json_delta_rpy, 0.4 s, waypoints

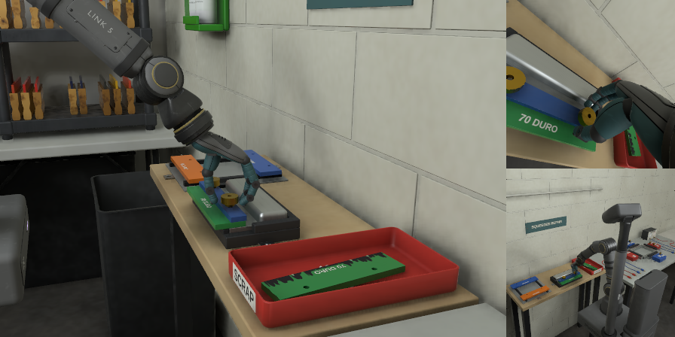R 493 -64 62, -2 0 -100, 94 -34 -1, 34, tips 13 16 104, 20 62 105, 5 63 105. Base. Camera 245 -834 342, 34 90 -27, 94 -35 0

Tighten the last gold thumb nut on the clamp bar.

{"arm": {"position": {"x": 1.6, "y": -1.6, "z": 1.6}, "rotation": {"roll": -0.3, "pitch": -0.5, "yaw": 29.1}, "thumb": {"thumb_x": -0.1, "thumb_y": -0.4, "thumb_z": 0.0}, "index": {"index_x": -0.1, "index_y": -0.1, "index_z": 0.0}, "middle": {"middle_x": 0.0, "middle_y": 0.2, "middle_z": 0.0}}, "base": {"forward": -0.1, "left": 0.1, "turn_left": 0.0}}
